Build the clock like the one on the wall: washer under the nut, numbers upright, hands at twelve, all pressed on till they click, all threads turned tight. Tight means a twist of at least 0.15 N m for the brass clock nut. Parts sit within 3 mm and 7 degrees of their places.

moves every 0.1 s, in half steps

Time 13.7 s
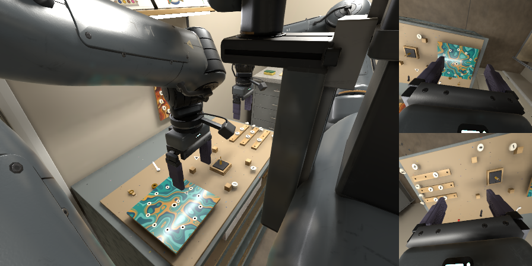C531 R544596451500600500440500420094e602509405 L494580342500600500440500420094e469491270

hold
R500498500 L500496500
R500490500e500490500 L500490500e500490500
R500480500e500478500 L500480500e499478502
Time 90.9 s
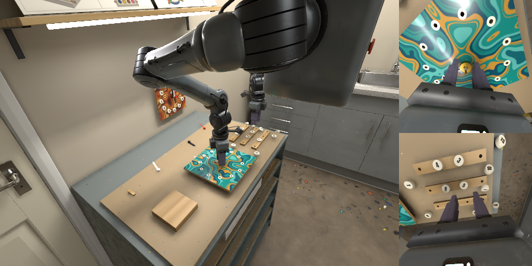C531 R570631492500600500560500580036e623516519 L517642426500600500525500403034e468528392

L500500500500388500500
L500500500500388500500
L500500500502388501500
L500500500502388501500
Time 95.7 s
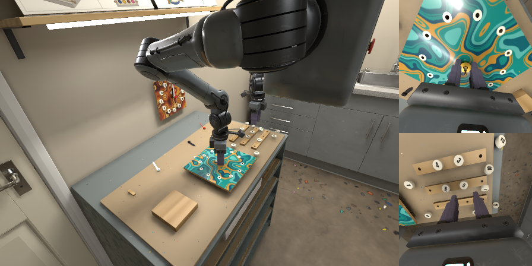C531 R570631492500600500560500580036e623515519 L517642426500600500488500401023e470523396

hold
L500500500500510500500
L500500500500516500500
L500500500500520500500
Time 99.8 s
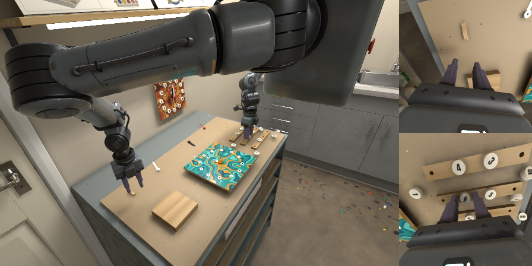C531 R559647482500600500560500580036e603527518 L434631382500600500585500553036e446515325

hold
hold
R502500501500500500464
hold
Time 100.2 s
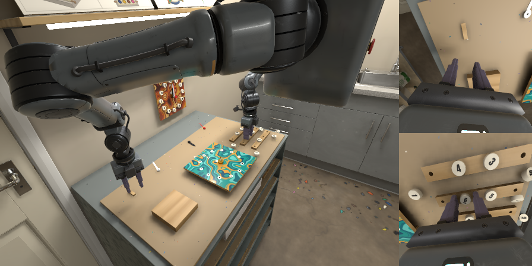C531 R559647482500600500560500580036e602527518 L434631382500600500585500553036e446515325

hold
hold
hold
hold
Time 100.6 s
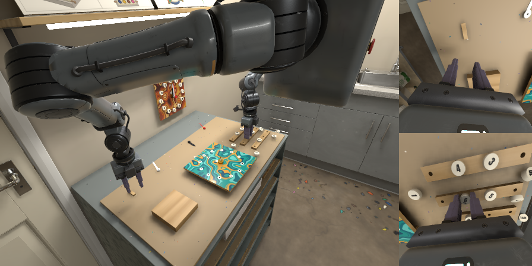C531 R559647482500600500560500580023e602527518 L434631382500600500585500553036e446515325

hold
hold
R500490500
R500478497
R496464489
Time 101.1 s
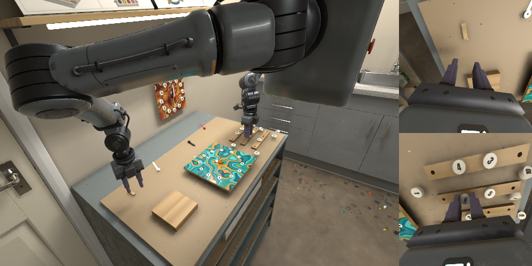C531 R559644482500600500560500580023e603526519 L434631382500600500585500553036e446515325

R490456474500496500500
R480466439500494500500
R468482404498492499500
R461492384498490499500e390532476
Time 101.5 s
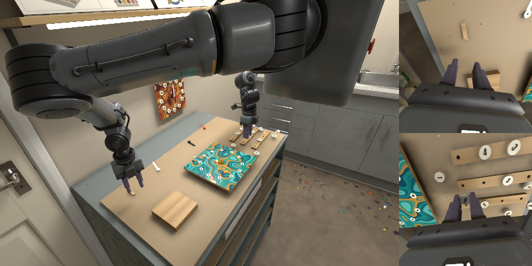C531 R554638466500600500556500583023e595527518 L434631382500600500585500553036e446515325

R461494381500490500500
R462496383500490500500
R462496383500490500500
R462496383500490500500
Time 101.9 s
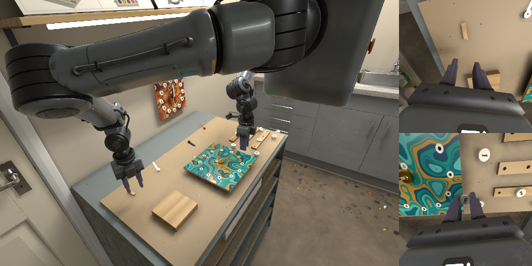C531 R545636440500600500549500587023e569536507 L434631382500600500585500553036e446515326

R462496383500490500500e390534411
R461494384500492500500e397526402
R463496391500492500500e401504400
R472504417500492500500e427496419
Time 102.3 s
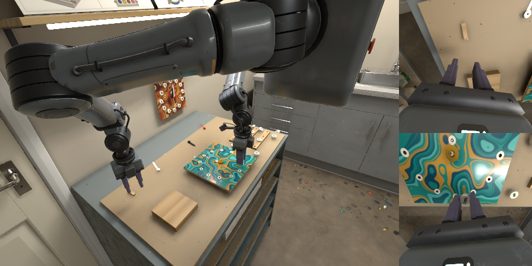C531 R537636416500600500543500590023e546541487 L434631382500600500585500553036e446515326

R483512449500494500500e461504447
R495514475e489512475
R498512493
R497508500
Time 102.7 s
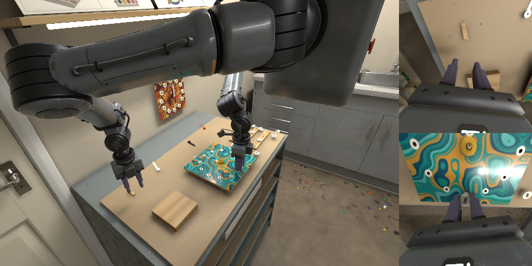C531 R536639411500600500542500591023e541543479 L434631382500600500585500553036e446515325

hold
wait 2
R502502501
R502506501500498500500
R502510501500490500500
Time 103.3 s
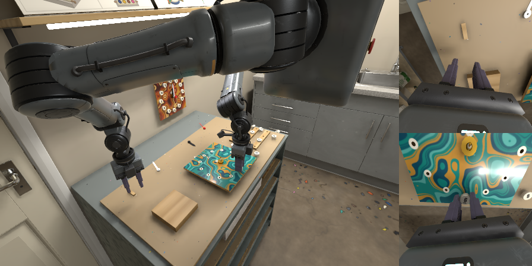C531 R536639411500600500541500591023e542543479 L434631382500600500585500553036e446515325

R500510503500480500500
R500510500500476500500
R500510500500476500500
R500506500500484500500
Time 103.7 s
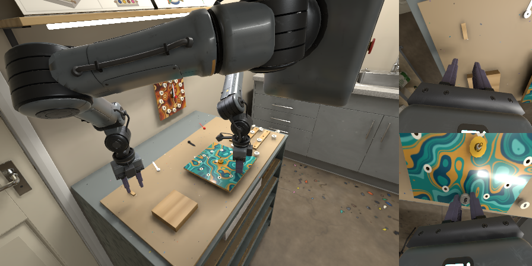C531 R536642411500600500525500597023e541543479 L434631382500600500585500553036e446515325

hold
hold
R500504500500502500510
R500504500500502500508
R500504500500500500500
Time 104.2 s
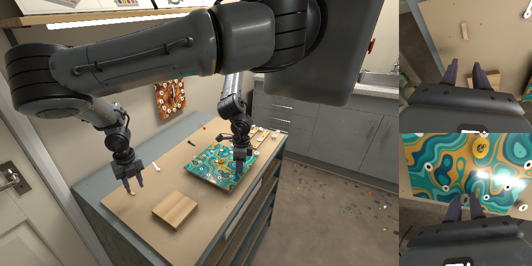C531 R536642411500600500523500597023e541543479 L434631382500600500585500553036e446515325

hold
R500502500
hold
R500496500
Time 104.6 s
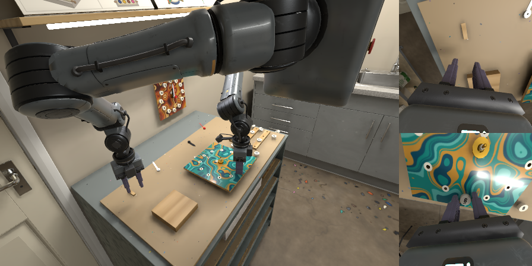C531 R536642411500600500523500597031e541543479 L434631382500600500585500553036e446515325

R500486500
R500478500
R500484500
R501496498
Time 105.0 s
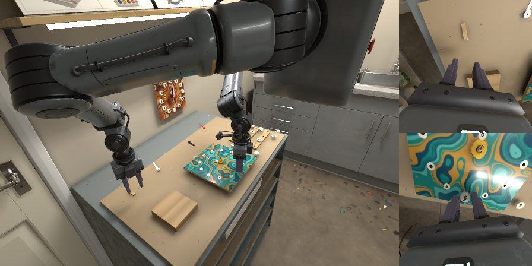C531 R536639411500600500523500597031e540541479 L434631382500600500585500553036e446515325

hold
R500502500500500500481
hold
R500500500
hold
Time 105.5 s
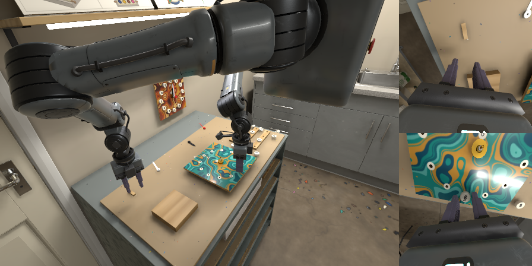C531 R536639411500600500523500597031e540541479 L434631382500600500585500553036e446515325

hold
hold
R500502500
R500510500
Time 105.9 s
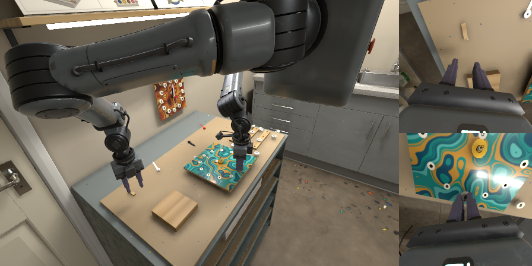C531 R536639411500600500523500597012e540541479 L434631382500600500585500553036e446515325

R500520500
R500526500
R500532500
R500532500
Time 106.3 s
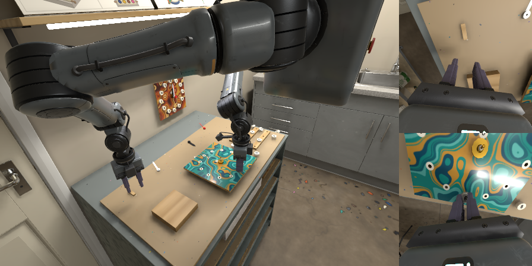C531 R536640411500600500523500597012e541542479 L434631382500600500585500553036e446515326

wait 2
R500534500
R500530500
R500510500
R502486501500502500524
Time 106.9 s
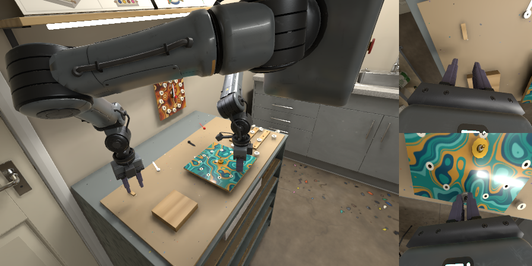C531 R536640411500600500523500597012e541542479 L434631382500600500585500553036e446515326

R505464507
R512452517
R535470545
R558492574e548478574
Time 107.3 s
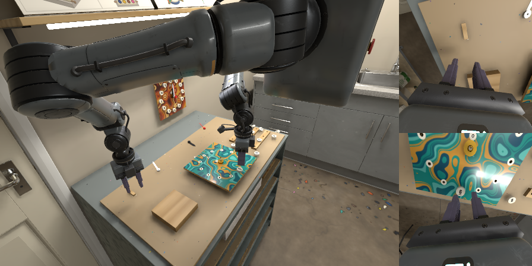C531 R540633416500600500524500597036e542538485 L434631382500600500585500553036e446515325

R569508589
R571514590
R571518587
R566518583e625500578
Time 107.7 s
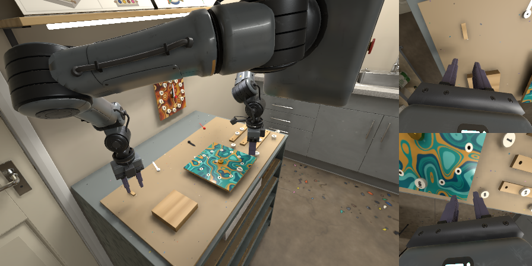C531 R555635435500600500524500597036e561535503 L434631382500600500585500553036e446515325

R548520564e612506556
R532522540e579510530
R512514517e542510512
Re513504503
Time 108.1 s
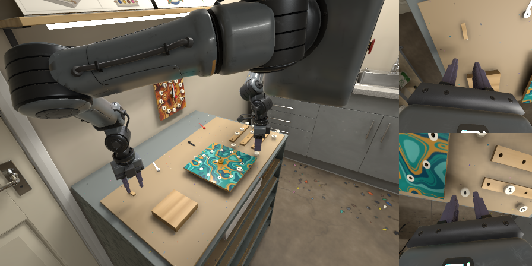C531 R563639445501600500523500597036e579536511 L434631382500600500585500553036e446515325

hold
hold
hold
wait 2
R498502499
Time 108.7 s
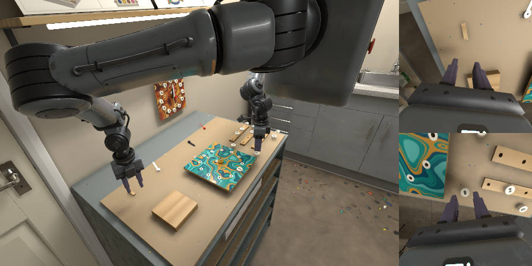C531 R563639445500600500524500597036e579536511 L434631382500600500585500553036e446515325

hold
hold
hold
R500520500
R501540498
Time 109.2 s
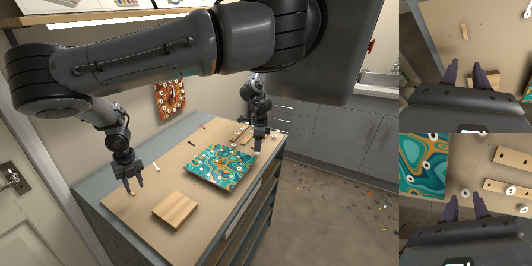C531 R562641445500600500524500597036e579537511 L434631382500600500585500553036e446515325

R501542498
R500534500e517522496
R500520500
hold
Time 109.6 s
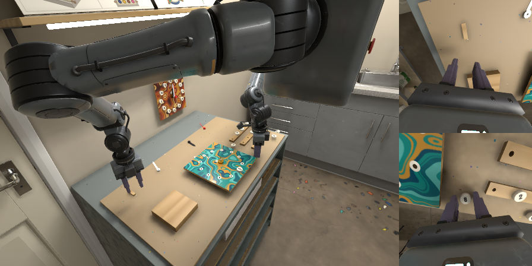C531 R563648445501600500524500597036e581542509 L434631382500600500585500553036e446515325

hold
R499498502499500502464
hold
R502500501
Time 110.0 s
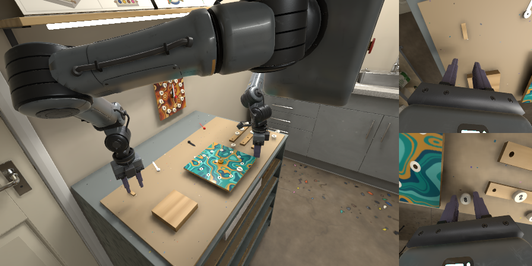C531 R562648445500600500524500597036e582542510 L434631382500600500585500553036e446515326

hold
hold
hold
hold
hold
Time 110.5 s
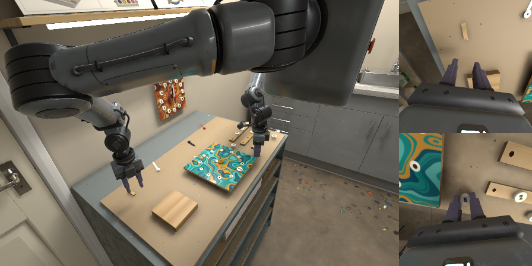C531 R562648445500600500524500597023e582542510 L434631382500600500585500553036e446515325

R498478499
R494454495500502500500
R471448476501504498500
R446456452501508498500
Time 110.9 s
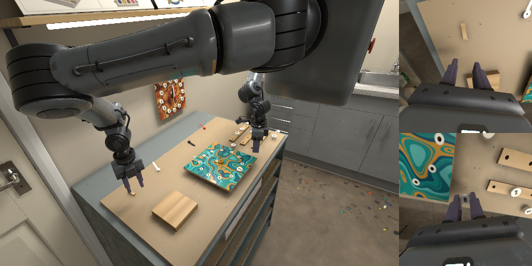C531 R558639441500600500526500597023e578540509 L434631382500600500585500553036e446515326

R426472433500510500500
R416488425500512500500
R415496421500512500500e401514423
R413498420500512500500e393490416
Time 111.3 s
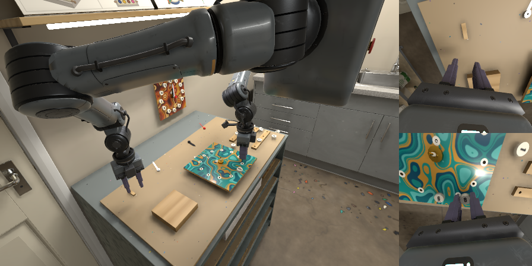C531 R540636425500600500534500594023e557543496 L434631382500600500585500553036e446515326

R412496424500512500500e406486416
R412496424500512500500e420484415
R416496425500512500500e428480414
R419496428500510500500e444488420
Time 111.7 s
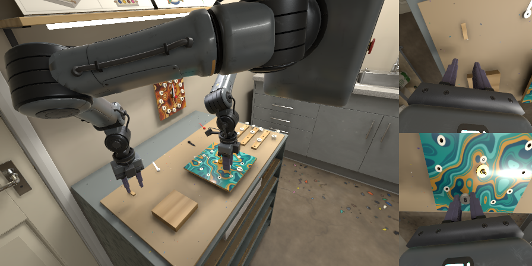C531 R521636408500600500543500590023e537539477 L434631382500600500585500553036e446515326

R440504447499508502500e469502440
R463512467499506502500
R483516486
R495514496
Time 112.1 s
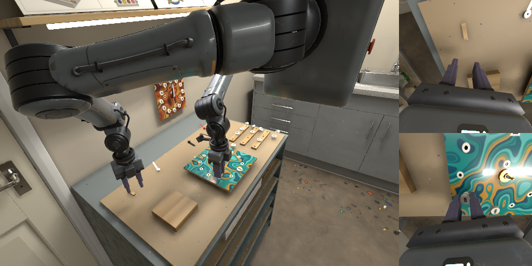C531 R514638402500600500546500589023e533540467 L434631382500600500585500553036e446515325

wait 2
R500500500
hold
R500502500
R499504502
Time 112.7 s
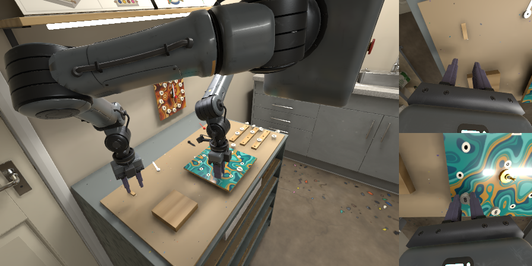C531 R514639402500600499546500589023e533541467 L434631382500600500585500553036e446515325

R500506503501502498500
R502508501501510498500
R500510500500518500500
R500512500500522500500
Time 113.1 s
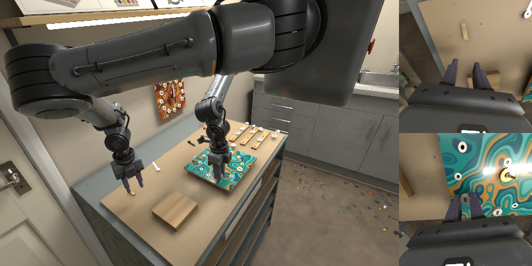C531 R514641402501600500552500585023e534542466 L434631382500600500585500553036e446515325

R500512500500520500500
R500506500500512500500
R500504500
hold
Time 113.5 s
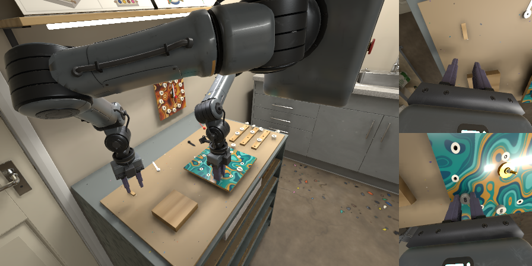C531 R514642402501600500561500580023e535544466 L434631382500600500585500553036e446515325

hold
R500504500500500500510
R500504500500500500508
hold
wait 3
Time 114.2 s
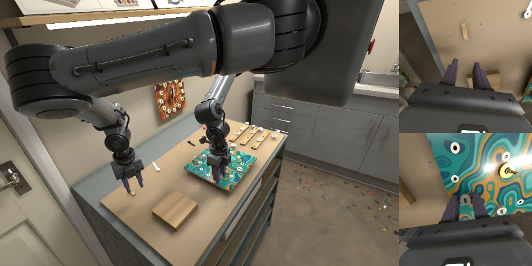C531 R514642402501600500561500580031e535544466 L434631382500600500585500553036e446515325

R500492500
R500480500
R500480500
hold
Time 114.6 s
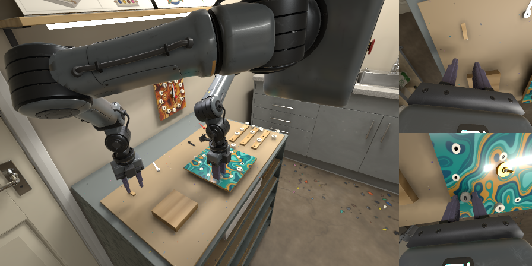C531 R514639402501600500561500580031e534542467 L434631382500600500585500553036e446515325

hold
R500500500500500500481
hold
hold
hold
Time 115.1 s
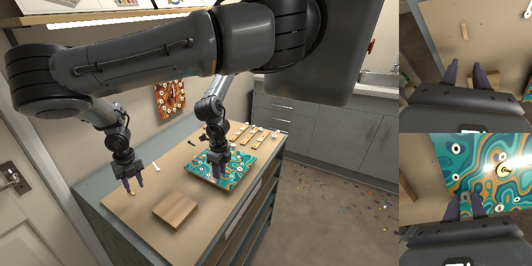C531 R514639402501600500561500580021e534542467 L434631382500600500585500553036e446515325

hold
hold
R500502500
R500510500
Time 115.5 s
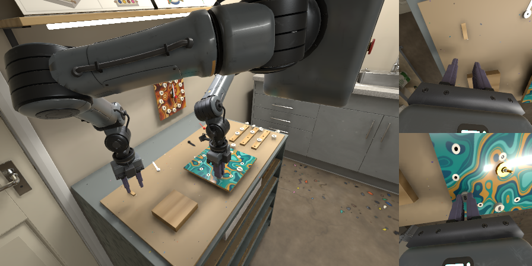C531 R514639402501600500561500580012e534542467 L434631382500600500585500553036e446515325

R500520500
R500526500
R500534500
R500534500
hold
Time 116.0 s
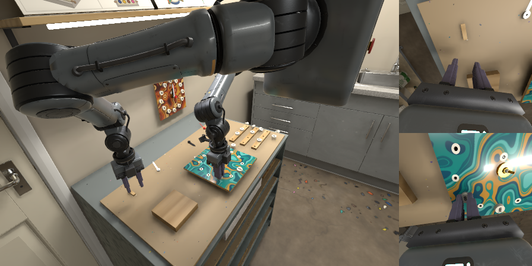C531 R514640402501600500560499580012e534543466 L434631382500600500585500553036e446515326

hold
hold
R500510500
R500486500500500503524
R502464507
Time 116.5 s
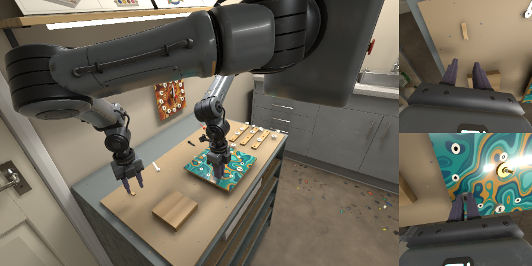C531 R514639402501600500560500580012e534543467 L434631382500600500585500553036e446516325

R506450521e491454526
R519462555e502444554
R532478589e528456585
R540492609e550472599
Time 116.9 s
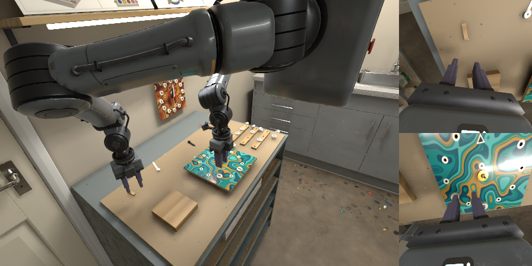C531 R518631414500600500560500580036e536533478 L434631382500600500585500553036e446515325

R542498613e564478598
R542500613
R542502613e588486588
R542502613
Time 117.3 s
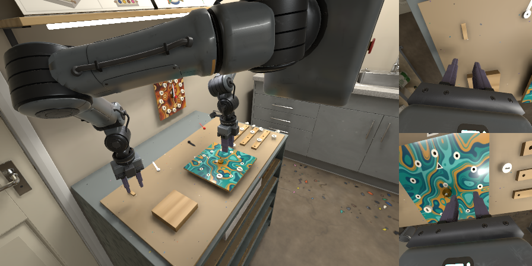C531 R527631439500600500560500580036e553529499 L434631382500600500585500553036e446515325

R541504610
R538512604
R534522593
R523534560
